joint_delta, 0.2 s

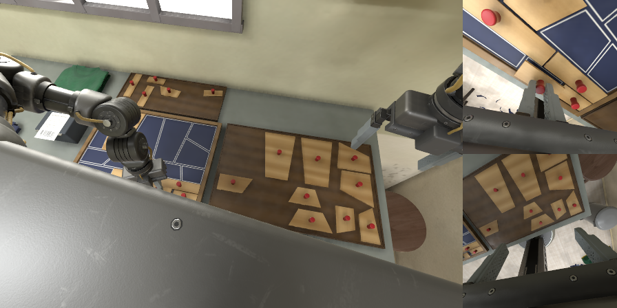R joints 132 32 -115 139 -62 22 -160, 369 -209 362, 0 0 -100, -8 -100 0, 110. L joints 65 58 -108 134 -66 -25 11, 235 311 55, -18 -11 -98, 53 -85 0, 15. Torso joints 828. Base. Camera 110 20 704, 44 14 -89, 30 -95 0

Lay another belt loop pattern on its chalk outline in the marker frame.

R500500500501500500502500 L493500500493506495491494 B500500500
